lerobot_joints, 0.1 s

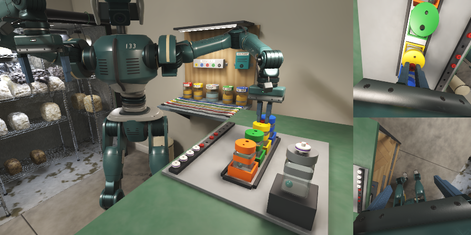R joints 114 37 -88 106 -66 100 -108, 398 -124 316, 0 0 -100, 0 -100 0, 110. L joints 42 109 -57 102 -79 73 -37, 292 567 134, 1 0 -100, -55 -84 0, 16. Torso joints 441. Base. Camera 973 294 390, -94 -6 -34, -5 100 -3
{"right_j1.pos": 114.3, "right_j2.pos": 36.5, "right_j3.pos": -88.0, "right_j4.pos": 105.7, "right_j5.pos": -66.5, "right_j6.pos": 100.1, "right_j7.pos": -108.3, "right_grip.pos": 100, "left_j1.pos": 41.5, "left_j2.pos": 108.6, "left_j3.pos": -57.4, "left_j4.pos": 102.1, "left_j5.pos": -78.9, "left_j6.pos": 72.8, "left_j7.pos": -37.0, "left_grip.pos": 15, "t1.pos": 440.5, "forward.pos": 0.0, "left.pos": 0.0, "turn_left.pos": 0.0}

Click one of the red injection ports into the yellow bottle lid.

{"right_j1.pos": 114.3, "right_j2.pos": 36.5, "right_j3.pos": -88.0, "right_j4.pos": 105.7, "right_j5.pos": -66.5, "right_j6.pos": 100.1, "right_j7.pos": -108.3, "right_grip.pos": 100, "left_j1.pos": 41.5, "left_j2.pos": 108.5, "left_j3.pos": -57.4, "left_j4.pos": 102.0, "left_j5.pos": -78.9, "left_j6.pos": 72.8, "left_j7.pos": -37.0, "left_grip.pos": 26, "t1.pos": 440.5, "forward.pos": -0.1, "left.pos": 0.1, "turn_left.pos": 0.0}
